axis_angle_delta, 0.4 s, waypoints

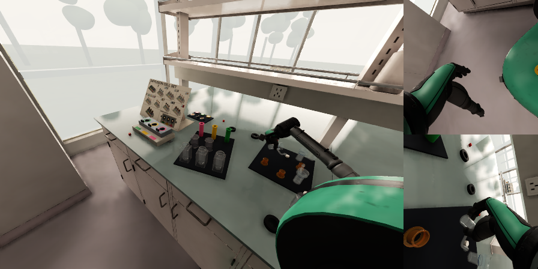R 402 -707 914, -17 -38 -91, 91 -40 0, 24, tips 15 27 124, 24 66 125, 6 65 125, -10 43 56, -22 42 51. L 131 312 419, -13 16 -98, -99 7 14, 96, tips 15 12 123, 21 -106 124, 4 -106 125, -13 -107 122, -28 -104 102. Base. Head -32 28. Camera 122 -48 1343, 70 -47 -54, -53 -85 5

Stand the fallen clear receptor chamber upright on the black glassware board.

right position: -0.5 1.4 0.0; rotation: 0.01 0.01 -1.00 17.9; gripper: 0.9; thumb: 0.2 2.0 -0.6; index: -0.1 -1.1 -0.3; middle: -0.1 -0.8 -0.4; ring: 0.0 0.0 0.0; little: 0.0 0.0 0.0
base: 0.0 0.0 0.0
